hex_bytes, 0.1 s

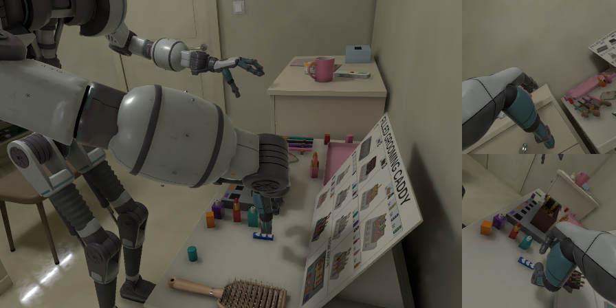R 60 480 605, 3 100 0, 27 -1 96, 13, tips 24 35 134, 26 81 135, 9 55 92. L 49 322 1344, 62 74 -26, -68 67 30, 119, tips 22 14 152, 30 -130 154, 6 -130 154. Base. Camera 528, -3 44 90, 100 7 0

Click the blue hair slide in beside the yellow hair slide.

7FC7FC80F800800800E49800800800800800800800800800800800800800800800000800800800800800800800800800800800800
